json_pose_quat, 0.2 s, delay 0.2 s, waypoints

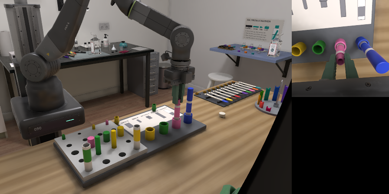R 499 366 132, 0 0 -100, -6 100 0, 16. Camera 1061 -174 464, -75 53 -39, 57 82 1
{"arm": {"position": [0.499, 0.366, 0.132], "rotation": [0.001, -0.028, 1.000, 0.001], "gripper": 0.016}}

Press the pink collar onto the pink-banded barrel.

{"arm": {"position": [0.500, 0.367, 0.132], "rotation": [0.000, -0.028, 1.000, -0.002], "gripper": 0.049}}
